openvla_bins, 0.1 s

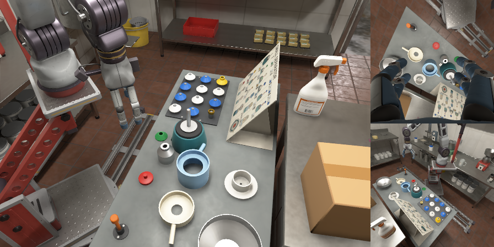R -157 -43 681, 2 71 71, -37 -65 66, 100, tips 18 -59 147, 18 57 147, -18 57 147, -18 -57 147. Base. Camera 1625, -3 -70 -71

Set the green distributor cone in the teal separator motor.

130 131 147 128 136 136 174 128 129 128 128 125 128 128 125 128 128 131 128 128 128 128
